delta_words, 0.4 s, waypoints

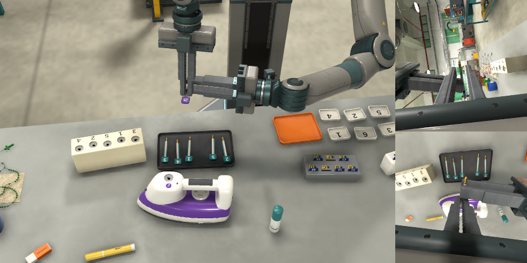R -45 793 824, -4 97 -25, 98 -1 -18, 7. L -33 805 857, -98 1 19, 1 100 0, 22. Camera 1916, -2 76 65, 100 2 0

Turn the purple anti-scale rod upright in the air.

R right 0 close 7 L left 1 tipaway 0 close 22
